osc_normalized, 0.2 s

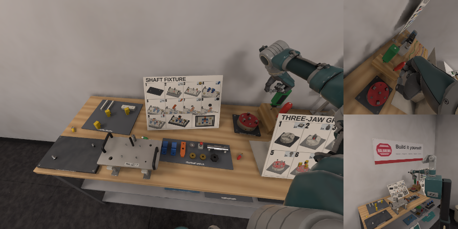R 462 -666 242, 2 0 -100, -35 -94 -1, 0, tips 18 34 107, 19 53 108, 7 45 63, -10 43 56, -22 42 51. Base. Head -20 47. Camera 127 -35 664, 64 -23 -73, -34 -94 0

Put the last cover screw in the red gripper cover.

[0.003, 0.005, -0.254, 0.009, -0.015, -0.076, 0.99, 0.000, 0.000, 0.000, 0.000, 0.000, 0.000, 0.000, 0.000, 0.000, 0.000, 0.000, 0.000, 0.000, 0.000, 0.000, 0.000, 0.000, 0.000, 0.000, 0.000]
